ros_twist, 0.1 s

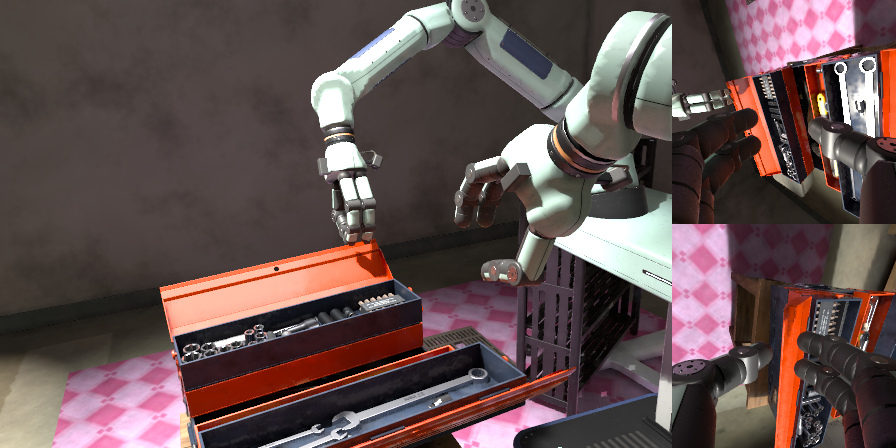R 694 -96 264, 5 43 -90, -11 90 42, 23, tips 0 -23 177, 15 22 178, -15 22 178. L 648 308 378, 10 -71 -70, 10 71 -70, 48, tips 0 36 177, 15 -35 178, -15 -35 178. Camera 970 856 618, -24 -92 -31, -96 27 -8

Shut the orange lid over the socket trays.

right_twist: {linear: {x: -0.001, y: 0.037, z: -0.044}, angular: {x: 0.00, y: 0.00, z: 0.00}}
right_gripper: {position: 0.022}
right_thumb: {thumb_x: 0.000, thumb_y: 0.000, thumb_z: 0.000}
right_index: {index_x: 0.000, index_y: 0.000, index_z: 0.000}
right_middle: {middle_x: 0.000, middle_y: 0.000, middle_z: 0.000}
left_twist: {linear: {x: 0.000, y: -0.001, z: 0.000}, angular: {x: 0.00, y: 0.00, z: 0.00}}
left_gripper: {position: 0.048}
left_thumb: {thumb_x: 0.000, thumb_y: 0.000, thumb_z: 0.000}
left_index: {index_x: 0.000, index_y: 0.000, index_z: 0.000}
left_middle: {middle_x: 0.000, middle_y: 0.000, middle_z: 0.000}
